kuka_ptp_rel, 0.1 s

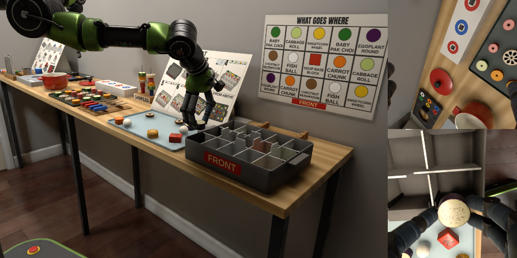R joints 63 -4 91 33 -63 122, 312 -555 107, 0 0 -100, -97 25 0, 31, tips 0 -24 145, 12 24 147, -12 24 146. L joints 5 30 70 -3 -108 -1, 706 293 252, 53 10 -84, -84 -5 -54, 126, tips 0 75 145, 12 -74 147, -12 -74 147. Torso joints 816. Base. Camera -384 -908 369, 83 44 -35, 47 -88 1

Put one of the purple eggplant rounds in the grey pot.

R: PTP_REL {A1 0.18, A2 0.12, A3 -0.59, A4 0.20, A5 0.28, A6 -0.46}
R: GRIP(16.1)
